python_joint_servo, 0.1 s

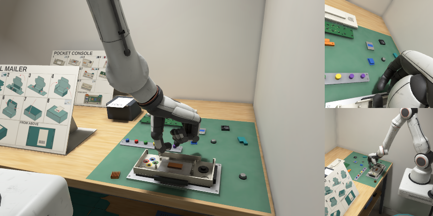R joints 20 27 134 42 -25 -9, 521 -200 846, 3 0 -100, 74 -67 2, 1, tips 25 50 154, 26 84 157, 9 61 105, -14 57 94, -30 56 84. Torso joints 595. Base. Camera -42 -303 1199, 91 21 -36, 21 -98 -4
arm.servo_j([0.354, 0.477, 2.346, 0.739, -0.444, -0.165])
arm.gripper.move(0.001)
arm.move_thumb(0.025, 0.050, 0.154)
arm.move_index(0.026, 0.084, 0.157)
arm.move_middle(0.009, 0.061, 0.105)
arm.move_ring(-0.014, 0.057, 0.094)
arm.move_little(-0.030, 0.056, 0.084)
torso.move(0.595)
base.move(0.000, 0.000, 0.000)

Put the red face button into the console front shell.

arm.servo_j([0.225, 0.495, 2.315, 0.882, -0.451, -0.238])
arm.move_thumb(0.025, 0.051, 0.154)
arm.move_index(0.026, 0.085, 0.156)
arm.move_middle(0.009, 0.062, 0.105)
arm.move_ring(-0.014, 0.057, 0.093)
